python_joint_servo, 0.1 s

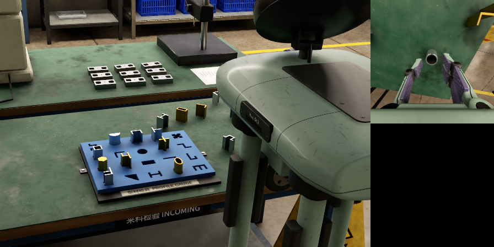R joints 84 98 -81 98 -81 98 0, 651 -293 73, 0 0 -100, 25 -97 0, 46. Torso joints 620. Base. Camera -737 597 851, 84 -31 -44, -33 -94 4
arm.servo_j([1.466, 1.717, -1.419, 1.703, -1.406, 1.702, 0.007])
arm.gripper.move(0.046)
torso.move(0.620)
base.move(0.000, 0.000, 0.000)

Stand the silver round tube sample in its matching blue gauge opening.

arm.servo_j([1.464, 1.713, -1.425, 1.706, -1.412, 1.697, 0.010])
